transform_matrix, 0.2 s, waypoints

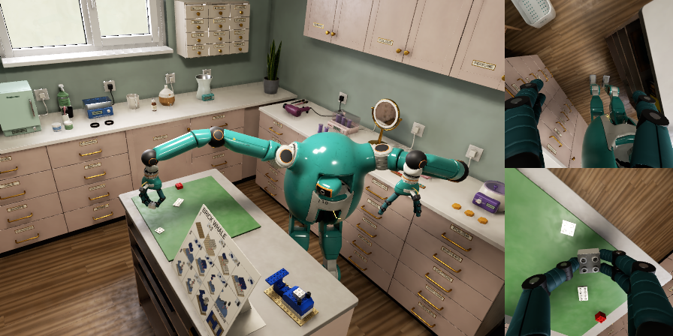R 162 -827 129, -2 -4 -100, -34 -94 4, 26, tips 0 -21 144, 12 22 146, -12 22 146. L 399 183 266, 0 0 -100, 0 -100 0, 126, tips 0 75 145, 12 -74 147, -12 -74 147. Base. Camera 1511 -511 1105, -86 8 -50, 6 100 5
right matrix: 0.939 -0.343 -0.015 0.162 -0.343 -0.939 -0.039 -0.827 -0.001 0.042 -0.999 0.129; gripper: 0.026; thumb: 0.000 -0.021 0.144; index: 0.012 0.022 0.146; middle: -0.012 0.022 0.146
left matrix: 1.000 0.000 0.000 0.399 0.000 -1.000 -0.005 0.183 0.000 0.005 -1.000 0.266; gripper: 0.126; thumb: 0.000 0.075 0.145; index: 0.012 -0.074 0.147; middle: -0.012 -0.074 0.147
base: 0.000 0.000 0.000

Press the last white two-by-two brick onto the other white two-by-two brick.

right matrix: 0.941 -0.338 -0.015 0.164 -0.339 -0.940 -0.039 -0.822 -0.001 0.042 -0.999 0.129; gripper: 0.011; thumb: 0.000 0.002 0.135; index: 0.012 0.004 0.139; middle: -0.012 0.004 0.140
